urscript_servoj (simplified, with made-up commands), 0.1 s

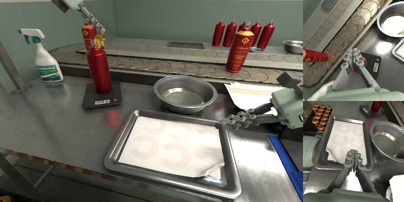R joints 45 61 -36 118 -72 69 -38, 483 -118 108, 10 76 -64, 99 -13 0, 0. L joints 95 58 -61 81 -93 82 -18, 696 351 292, 61 -25 -76, -58 -79 -21, 1. Torso joints 250. Camera 154 20 387, 79 19 -58, 23 -97 0
right: servoj([0.7836, 1.0692, -0.6290, 2.0567, -1.2633, 1.2127, -0.6675])
right: rq_move(255)
left: servoj([1.6506, 1.0163, -1.0663, 1.4144, -1.6255, 1.4291, -0.3163])
left: rq_move(254)
set_torso([0.250])

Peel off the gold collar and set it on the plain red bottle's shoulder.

left: servoj([1.6016, 1.0978, -1.0633, 1.5827, -1.7020, 1.3118, -0.2997])
left: rq_move(255)
